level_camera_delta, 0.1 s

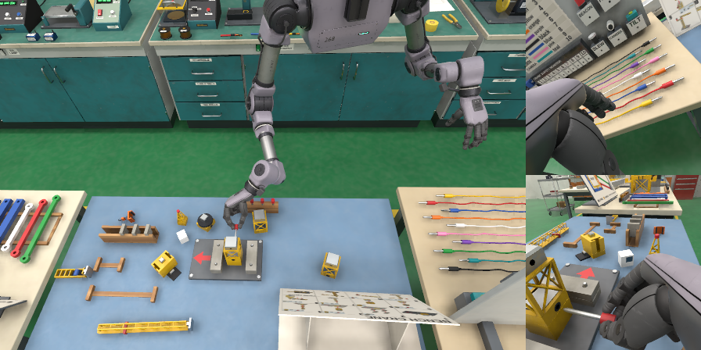R -136 1017 571, -3 79 -61, -100 0 5, 8, tips 14 35 124, 21 58 126, 5 58 125, -12 42 56, -28 40 51. L 660 833 816, 0 100 0, -24 0 97, 96, tips 15 12 123, 26 -105 124, 5 -106 125, -16 -106 122, -40 -102 103. Base. Camera 1802, -3 79 62, 100 4 0

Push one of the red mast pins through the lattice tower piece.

R500499494499502500492t502514496i499492497m500494497r500500500l500499501 L500500500t500500500m500500500 B500500500
